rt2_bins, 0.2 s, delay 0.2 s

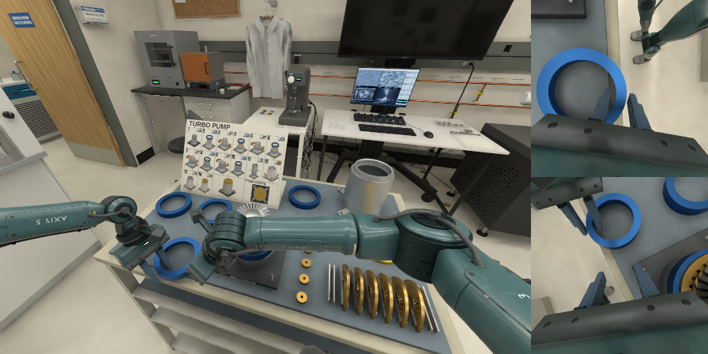R 366 217 86, 15 44 -88, 94 -33 0, 50. L 360 354 27, -12 -32 -94, -94 34 0, 30. Base. Head 11 34. Camera 116 18 548, 81 16 -57, 20 -98 0

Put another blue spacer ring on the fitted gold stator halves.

0 128 128 128 128 128 128 139 130 130 149 124 129 128 139 128 128 128 128 128
